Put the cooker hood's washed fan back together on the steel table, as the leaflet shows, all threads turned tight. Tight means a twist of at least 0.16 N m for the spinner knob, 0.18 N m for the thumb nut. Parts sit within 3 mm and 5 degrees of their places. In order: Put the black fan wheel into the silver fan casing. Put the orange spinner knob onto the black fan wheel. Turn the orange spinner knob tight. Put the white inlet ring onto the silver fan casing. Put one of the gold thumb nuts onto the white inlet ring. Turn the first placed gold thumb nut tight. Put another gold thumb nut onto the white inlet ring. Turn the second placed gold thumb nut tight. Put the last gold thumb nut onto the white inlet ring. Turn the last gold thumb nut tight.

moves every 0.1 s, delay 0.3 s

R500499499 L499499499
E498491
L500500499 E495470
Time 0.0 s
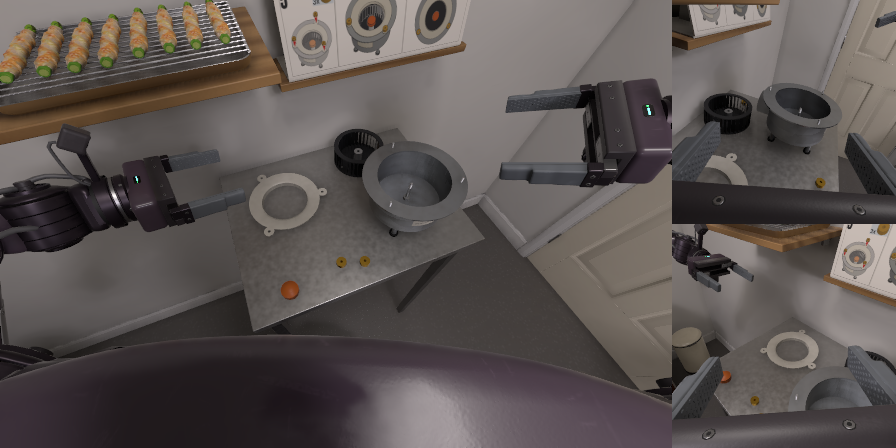C558 R553555317413534534534493594110e627573230 L458578321582522553556486419110e398606225 E503558

R499500498 E491449
E490443
E493457
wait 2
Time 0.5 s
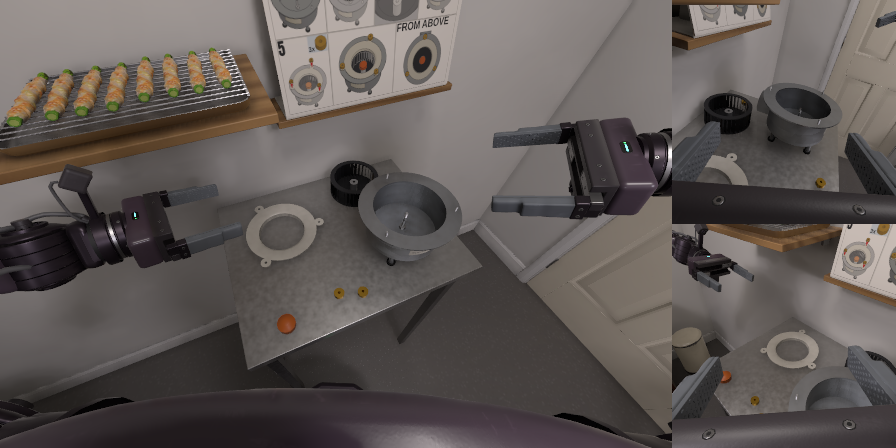C551 R551558317412534532532493595110e627576232 L456580318581522555558486420110e398608220 E501551

hold
hold
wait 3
B500496506
B501489519
B502481533
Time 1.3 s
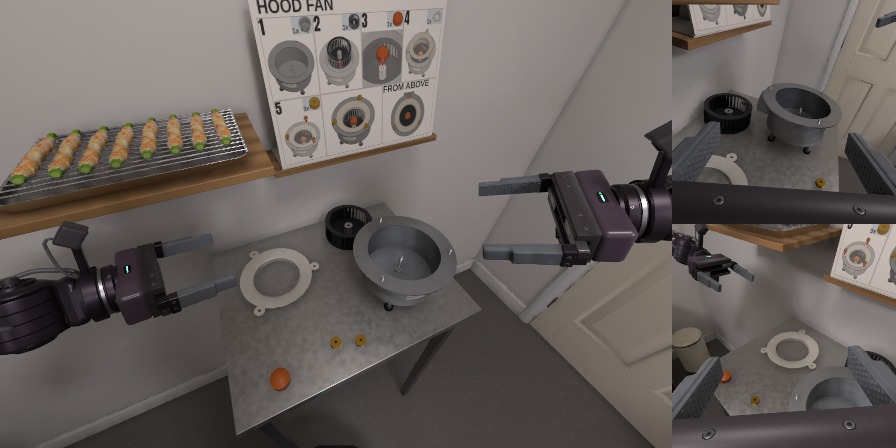C544 R550560316411534530530493595110e627578232 L454582316580522556560486421110e399611217 E500544

L503499499 B503473545
B503466556
B504461565
B505459570
B506458572
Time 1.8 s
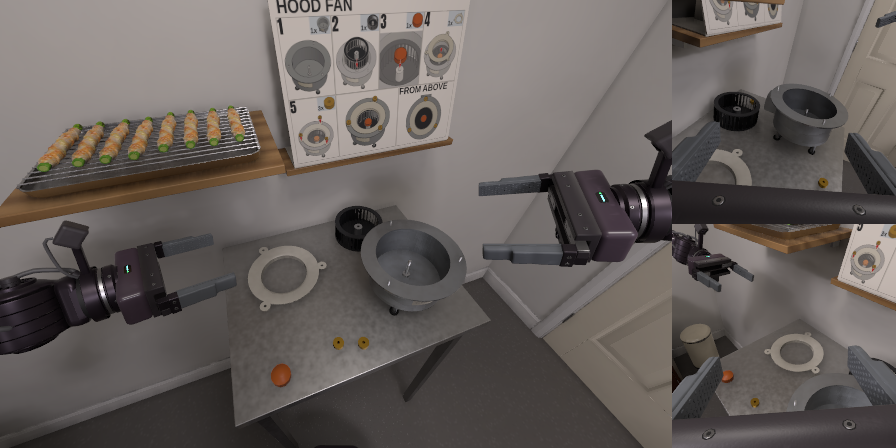C544 R550560316411534530530493595110e628578233 L455583316580522556560486421110e400611217 E500544

B505458572
B505460569
B504463562
B504468554
B503475543
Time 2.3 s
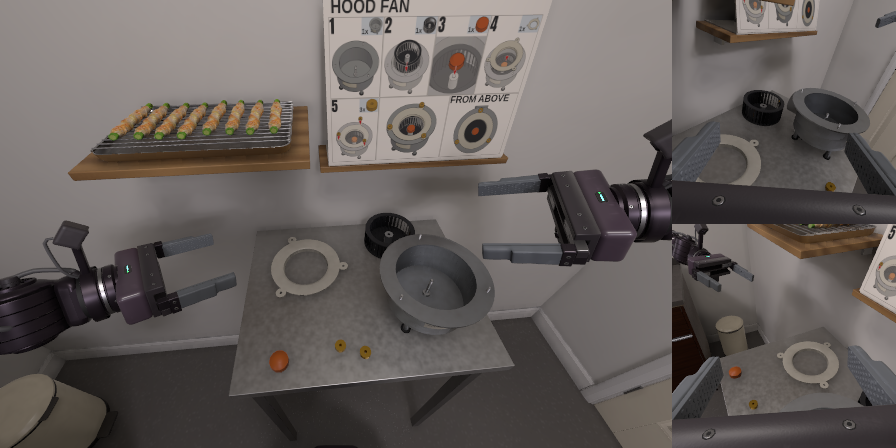C544 R549560316411534530530493595110e629578237 L454582316580522556560486421110e401611215 E500544

B502483530
B500491515
hold
hold
hold
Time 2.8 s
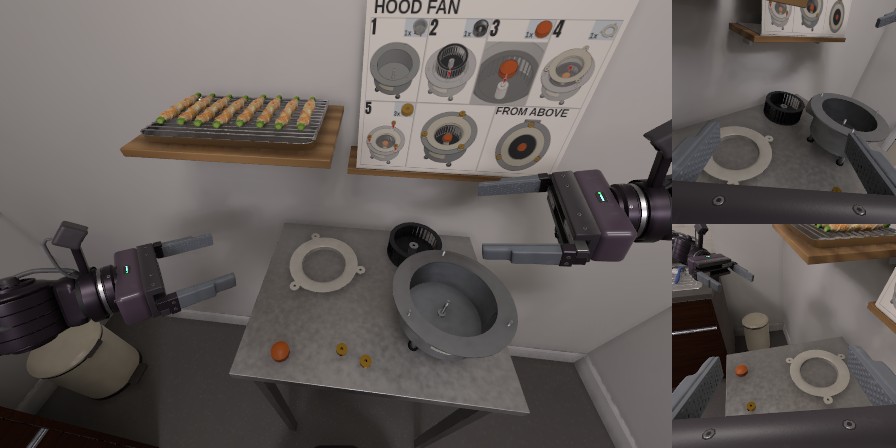C544 R549560316411534530530494595110e627578234 L454582316579522556560486421110e398611216 E500544

hold
hold
R500498499 L500498499
R499493498e500493500 L499493498e500494500
R499487498e500486500 L499487498e500487500
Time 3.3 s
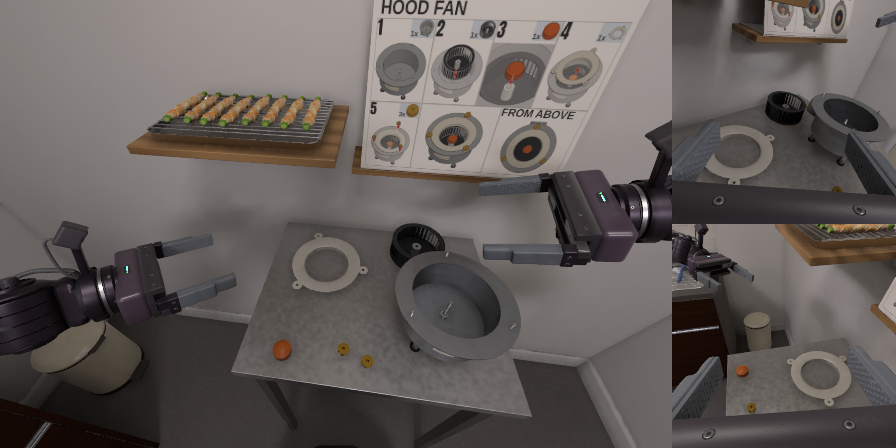C544 R550560316411534530530493595110e628578233 L454582316580522556560486421110e399611217 E500544

R499481498e500481500 L499481499e499481501
R500476499e501477501 L500477499e498479503
R500474499e501476502 L500475499e498478503
R500476499e501477501 L500476499e498478502
R499478499e500478500 L499478499e499479501
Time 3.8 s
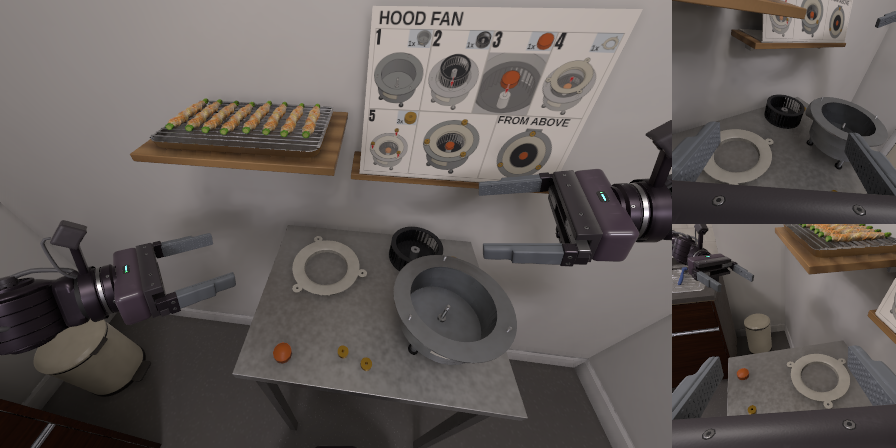C544 R549560316411534530530493595110e627578233 L454582315580522556560486421110e399611217 E500544

R499479498e500479500 L499479498e500480500
R500480498e500479500 L499479498e500480500
R500480498e500479500 L500479499e500480501
R500478499e500478501 L500478499e499479501
R499479499e500478500 L500479499e499479500
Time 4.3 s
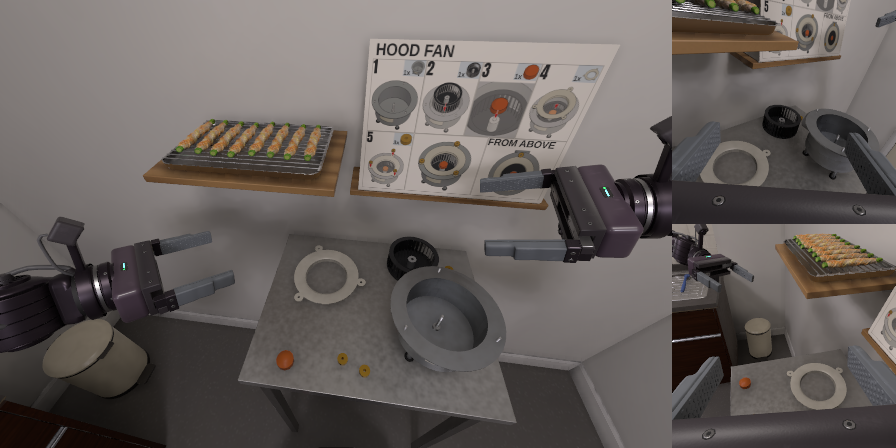C544 R549558316411534530530493595110e628577233 L454581315580522556560486421110e398610218 E500544

R499480499e500479500 L499480499e500479500
R499478498e500478500 L499479499e500479500
R500478498e500478500 L500479498e500479500
R500482498e500480499 L500482498e501480499
R500487499e499484499 L499487499e502483497
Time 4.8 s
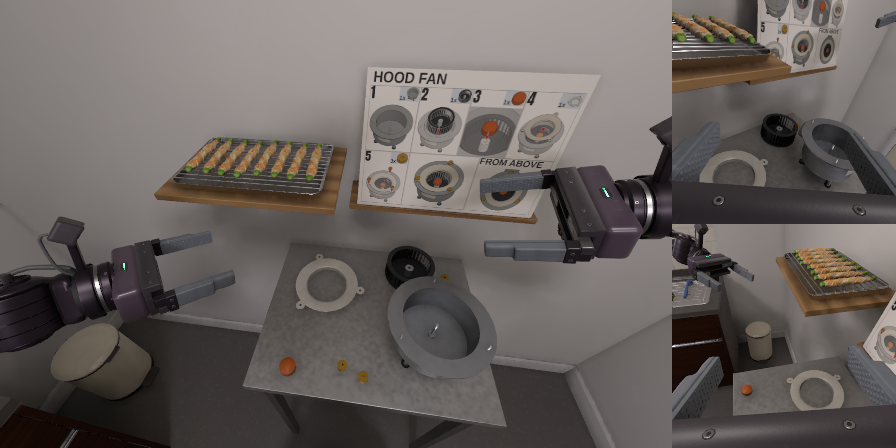C544 R549559316411534530530493595110e628578233 L454581315580522556560486421110e398610218 E500544

Re500491499 L499493499e501490498
hold
hold
hold
R499498498
